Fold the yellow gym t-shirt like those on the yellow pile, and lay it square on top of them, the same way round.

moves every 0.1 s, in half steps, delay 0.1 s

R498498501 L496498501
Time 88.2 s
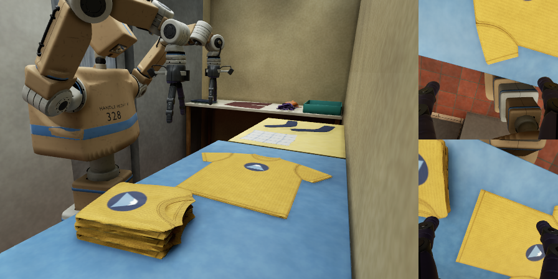C515 R472530447500600500516500599126t500426646i500574647e423456417 L502527533500600500484500401126t500575646i500426647e452460562

B502502497
B509507490
B517514480
B526521470
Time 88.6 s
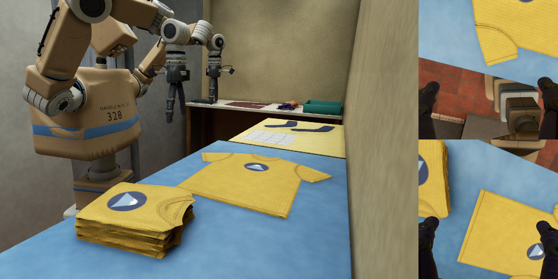C515 R474530446500600500519500598126t500426646i500574647e425456418 L506527532500600500481500402126t500575646i500426647e458461562

B533527462
B538530456
B542533452
B544534450
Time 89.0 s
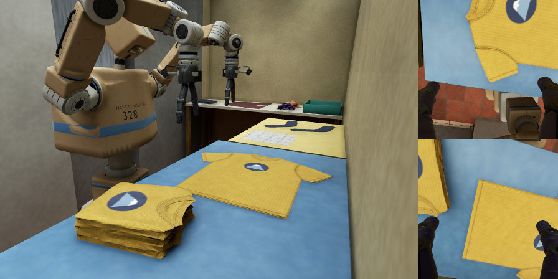C515 R484530445500600500530500595126t500426646i500574647e431456423 L526527526500600500470500405126t500575646i500426647e481461562

B543534451
B540532454
B535528460
B529523467
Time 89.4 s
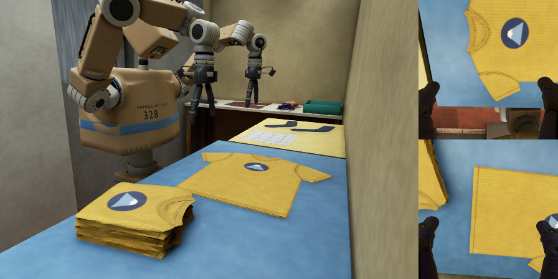C515 R495530443500600500543500590126t500426646i500574647e439456428 L547527518500600500457500410126t500575646i500426647e507460559

B521517476
B512510486
hold
hold
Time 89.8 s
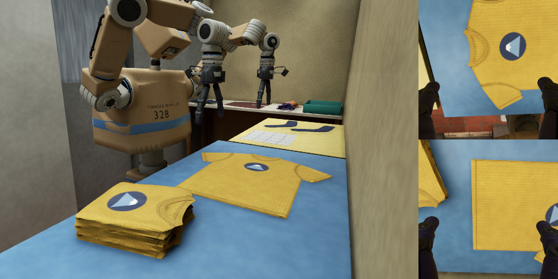C515 R498530442500600500547500588126t500426646i500574647e441456429 L555527514500600500453500412126t500575646i500426647e516460557

hold
L500500500
hold
hold
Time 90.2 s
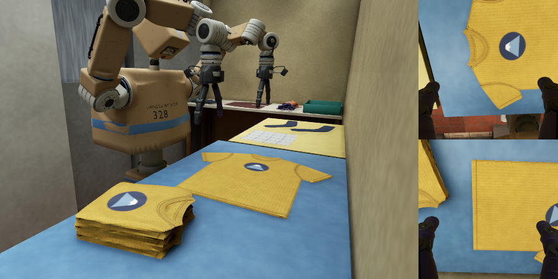C515 R498530441500600500547500588126t500426646i500574647e442456429 L554527514500600500453500412126t500575646i500426647e516460556

hold
hold
R499502498500496500500t500510500i500490500 L499502502500496500500t500489500i500511500
R505506496499494498500t500512500i500488500 L502508501500492500500t500488500i500512500
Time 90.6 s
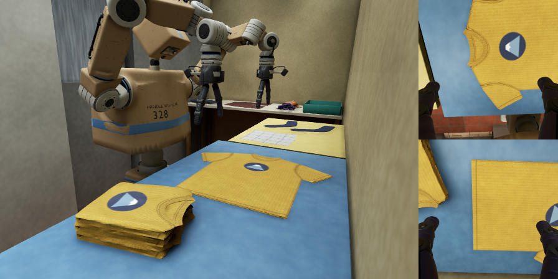C515 R498530441500600500546500589126t500428646i500572647e442456429 L554527514500600500454500411126t500572646i500428647e516460557

R510514493501488498500t500511500i500489500 L508516500499484502500t500489500i500511500e509510495
R511520488501484498500t500508499i500490499 L510522499499478502500t500492499i500510499
R516526485501478496500t500506500i500489500 L512526498499472502500t500494500i500511500
R520530482500474494500t500505500i500489500 L516532497497468505500t500494500i500511500
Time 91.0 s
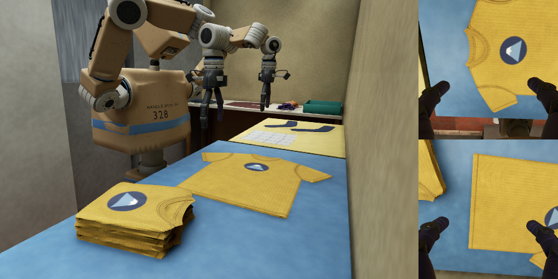C515 R501535439502600501536499593098t500441646i500556647e444459427 L557532513498600499468499405098t500558646i500444647e519463556

R522530481500472494500t500506500i500488500 L516534497497466505500t500494500i500512500e526524496
R522532481501472496500t500507500i500489500 L516534499497466505500t500493500i500512500
R522532481501472496500t500508500i500489500 L516534499497466503500t500493500i500512500
R522532481500472494500t500508500i500488500 L516534497497466503500t500492500i500512500
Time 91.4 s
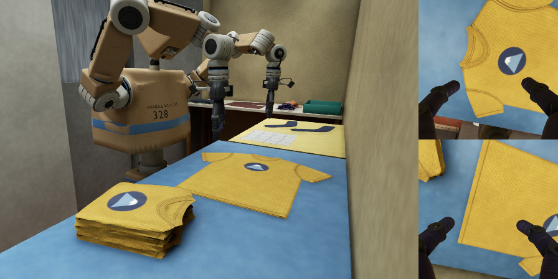C515 R506542435504600502516497599078t500449646i500543647e446462424 L561539512495600497492496400077t500551646i500457647e525468557

R522530481500472494500t500508500i500490500 L516534497497466505500t500492500i500505500
R522532481500472494500t500508500i500495500e522530481 L516534497497466505500t500492500i500505500
R522532481502474493500t500508500i500497500 L516534499499466502500t500492500i500504500
R522532481502472493500t500510500i500498500 L518536499499464502500t500490500
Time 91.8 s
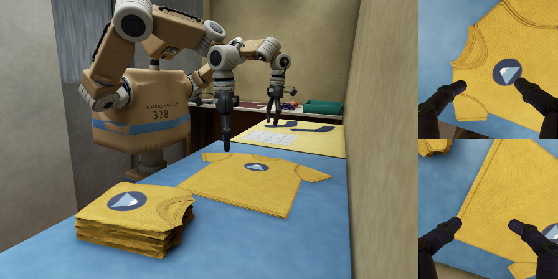C515 R511549430508600504496496600059t500459646i500535647e449467420 L565547511493600494517495402060t500541646i500465647e530474557

R521532479500472494500t500506499i500487497e522534483 L516534497497464505500t500493499i500513498
R522532481501472496500t500504500i500499500e526540482 L516534497497466505500t500496500i500501500
R522532481501474496500t500508499i500489498e525540484 L516534499497466503500
R522532481500472494500t500501500i500505501e522534489 L516536499497466503500
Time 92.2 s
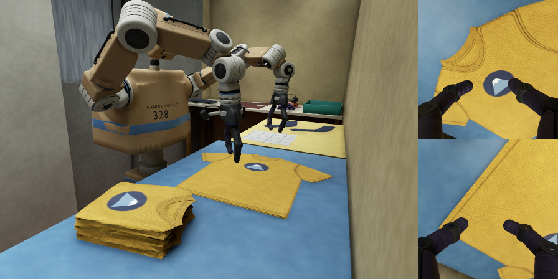C515 R516556426510599507476495597045t500467646i500529646e453474416 L569555510491599490541495409048t500534646i500470646e534481557

R522532481500472494500e522534491 L516534499497466505500
R522532481500472494500e522536491 L516534497499466504500
R522532481500474494500e524536495 L516534497499466502500
R522532481500474494500e525536499 L514534498497466503500
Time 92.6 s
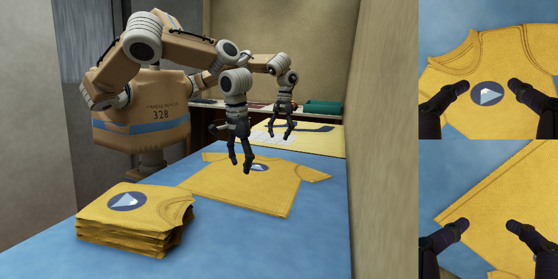C515 R521564422512599510457496590049t500466646i500532646e457481414 L573563509491599487562496422050t500534646i500467647e538488556

R522530481501472496500i500501500e525538501 L515534500497464503500
R522532481501472496500e528542502 L516534499497464505500
R522532481500472494500e526540505 L516536497497466505500
R522532481500472494500e525540507 L514534498499466504500
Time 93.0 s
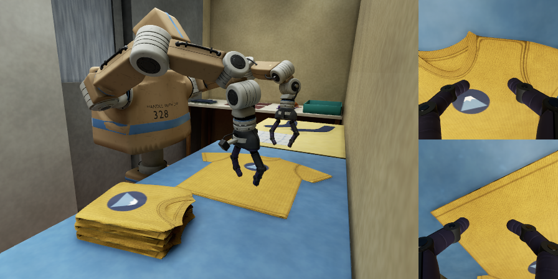C515 R527571418513598513439497579050t500466646i500533646e461488414 L577570509491598483580497440050t500534646i500467647e540494556

R522532481500472494500e529542512 L515534500499466502500
R522530481500474494500e529546514 L514534498497466503500
R518526484500476494500e528546519 L512530498497470503500
R515524487501480496500 L508524500499474502500
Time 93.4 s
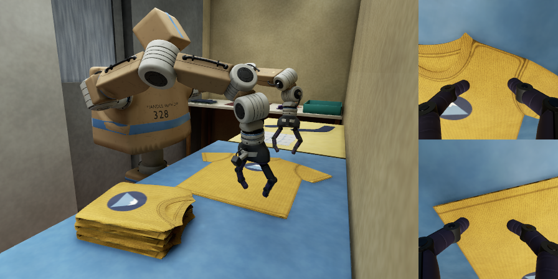C515 R531578414514598517425499566050t500466646i500533646e466496416 L581578508493598480592499461050t500534646i500467647e542501556

R510516491499486498500 L504516501499482502500
R505510494499490498500 L501510502498488501500
L499504502500494500500
hold
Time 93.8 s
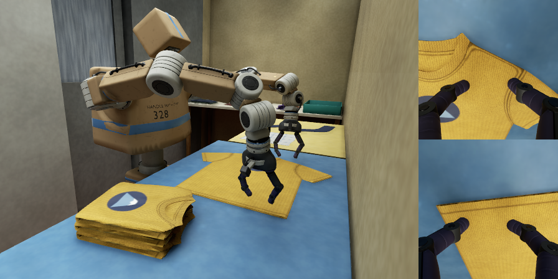C515 R534580412513597518420500560050t500466646i500533646e469500418 L583580508494597478596500470050t500534646i500467647e542503555

hold
hold
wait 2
L493498504
R490496503 L489496505
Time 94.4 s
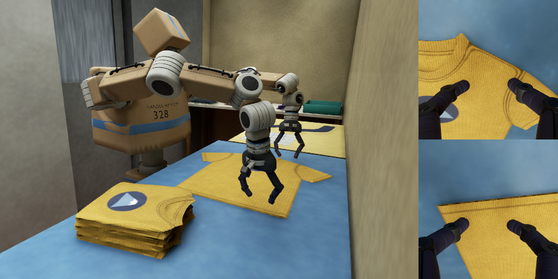C515 R534580412514597518420500560050t500466646i500533646e469500418 L583580507494598479595500470050t500534646i500467647e542503555

L489494505
hold
hold
hold
R497502503 L494504502
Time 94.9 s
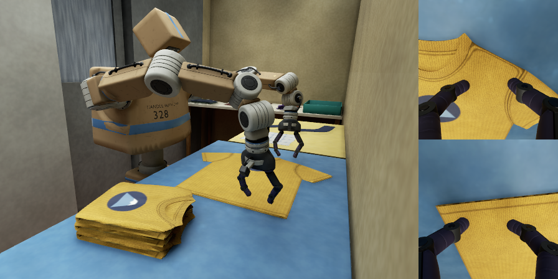C515 R533580412514597518420500560050t500466646i500533646e468499417 L582580508494597479595500470050t500534646i500467647e542503556

R497506503 L496508499
R499514502 L495516497
R501520504 L494520495
R499518504 L494518495498498501500
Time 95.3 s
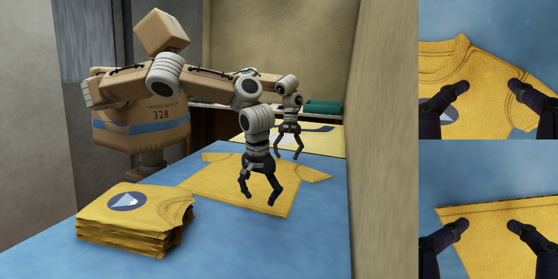C515 R534583412513597518420500560050t500466646i500533646e469501418 L582583507493598479595500470050t500534646i500467647e542505555

R499510502 L495512497
R496504501
hold
hold
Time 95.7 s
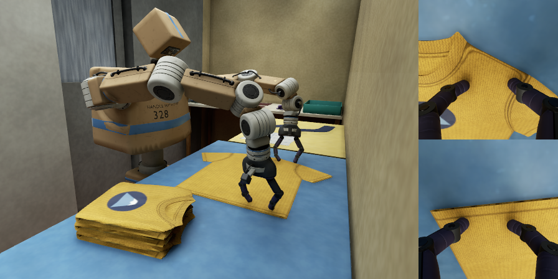C515 R534585412514597518420500560050t500466646i500533646e470503418 L582585506493597478596500471050t500534646i500467647e542506555

hold
L494500502
R495500504 L494502502
R497504503 L494502502
R497504503 L494502502
R497504503 L494504502
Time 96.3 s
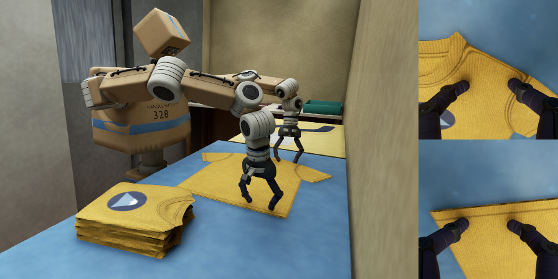C515 R534586412514597518420500560050t500466646i500533646e470503418 L582586506493597478596500471050t500534646i500467647e542507554

R495504504 L494504502
R495504504 L494504502
R497504503
R497504503
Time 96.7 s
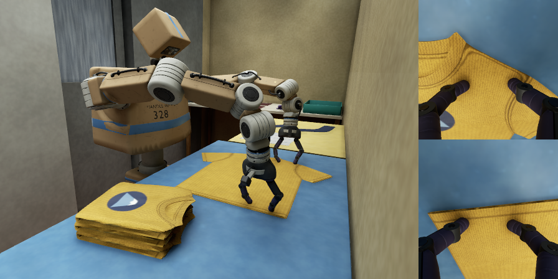C515 R534587413514597518420500560050t500466646i500532646e470504418 L582587506493597478596500471050t500534646i500468646e542508554

Lt500499500
Rt500500501 L496504499
Ri500501501 Li500498501
L496502501
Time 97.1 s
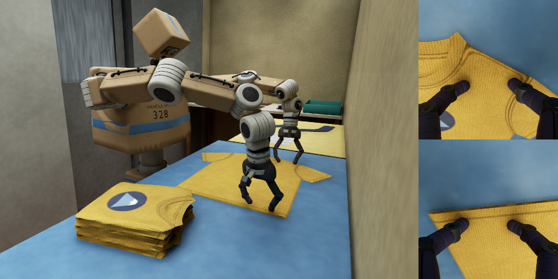C515 R534587413514597518420500560050t500466646i500533646e470504418 L582587506493597478596500471050t500534646i500468646e542508553

hold
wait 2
Rt500505500i500495500 Lt500495500i500504501
hold
Rt500506500 Lt500495500i500505500
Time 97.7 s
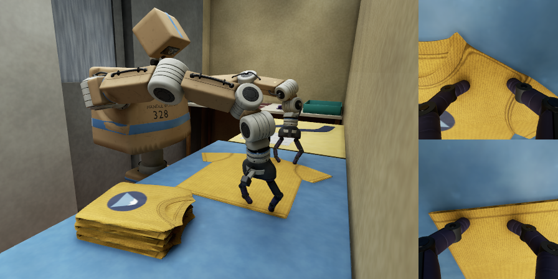C515 R534587413514597518420501560046t500469646i500531647e470504418 L582587506493597478596500471046t500531646i500468647e542508553

Rt500506500i500495500 Lt500495500i500505500
Rt500506500i500495500 L496502501t500495500i500505500
Rt500506500i500495500 Lt500495500i500505500
R494502502t500506500i500495500 Lt500495500i500505500
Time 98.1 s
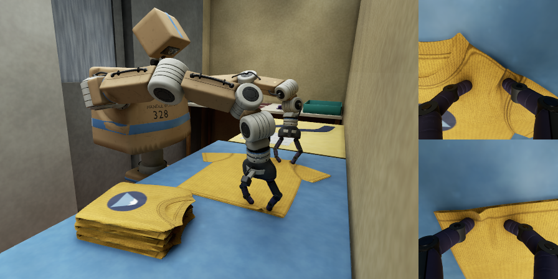C515 R535587413514597518420501560036t500475646i500527647e470504418 L582587506493597478596500471037t500525646i500472646e542508554

R494504502t500505500i500495500 Lt500495500i500505500
Rt500505500i500495500 Lt500495500
Rt500505500i500495500 Lt500495500i500499500
Rt500505500i500495500 Lt500495500
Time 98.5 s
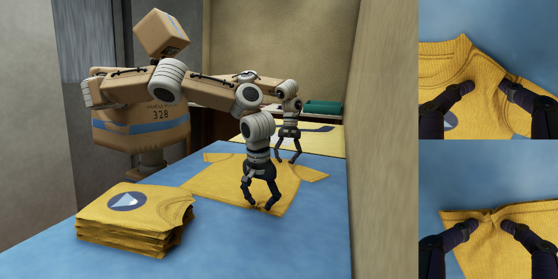C515 R535587413514597518420501560026t500480646i500523647e470504418 L582587506493597478596500471029t500520646i500475646e542508554

Rt500505500i500495500 Lt500495500
Rt500505500i500495500 Lt500495500
Rt500505500i500495500 L494504502t500495500
Rt500505500i500495500 Lt500495500
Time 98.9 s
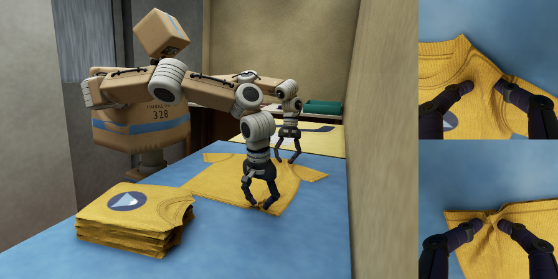C515 R535587413514597518420501560016t500486646i500519647e470504418 L582587506493597478596500471025t500515646i500473646e542508554

Rt500505500i500501500 Lt500495500
Rt500505500 L495502504t500495500
Rt500505500 Lt500495500
Rt500505500 Lt500495500
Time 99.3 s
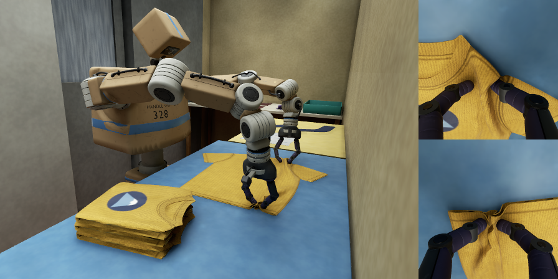C515 R535587413514597518420501560011t500491646i500519646e470504418 L582587506493597478596500471019t500509646i500473646e542508554

Rt500505500 L492504502t500495500
Rt500504500 Lt500495500
Rt500504500 Lt500495500
Rt500504498i500492498 L495502504t500495498i500508499
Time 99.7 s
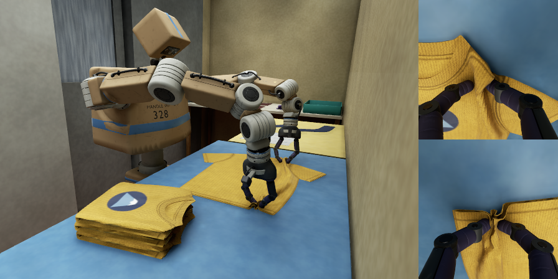C515 R535587413514597518420501560006t500497646i500519646e470504418 L582587506494597478596500471013t500503646i500473646e542508554

Rt500515491i500474489 Lt500485491i500526492
Rt500524483i500460477 L494504502t500476483i500541481
Rt500526481i500458473 Lt500475482i500540477
Ri500459474 Li500538479
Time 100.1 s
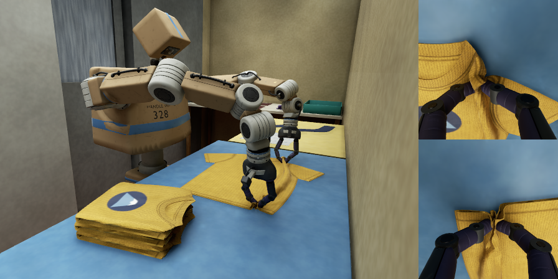C515 R535587413514597518420500560001t500499644i500516645e470504418 L582587506493597478596500471000t500498643i500481644e542508554

R495504504
hold
L496502501
hold
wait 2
